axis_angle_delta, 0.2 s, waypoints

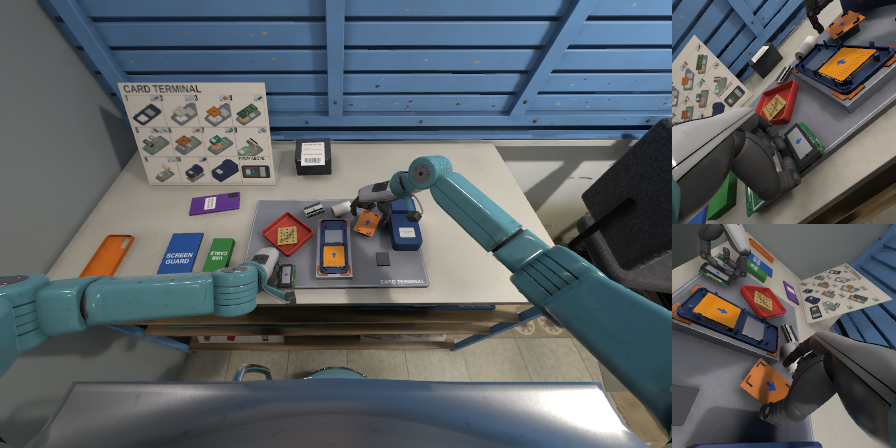R 531 -89 57, 0 1 -100, 41 91 2, 44, tips 15 6 124, 15 87 125, 7 43 74. L 373 154 16, 1 0 -100, -100 -3 -1, 5, tips 18 -31 106, 18 -60 108, 7 -43 70. Base. Head 0 54. Camera 120 0 599, 58 0 -81, 0 -100 0

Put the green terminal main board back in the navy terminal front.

right position: 0.0 -0.1 0.0; gripper: 4.4; thumb: 0.0 0.0 0.0; index: 0.0 0.0 0.0; middle: 0.0 0.0 0.0
left position: 0.2 -0.3 2.3; rotation: 0.00 0.01 -1.00 1.6; gripper: 0.0; thumb: 0.0 -0.4 -0.2; index: 0.1 0.7 -0.3; middle: 0.0 0.0 -0.2
base: 0.0 0.0 0.0
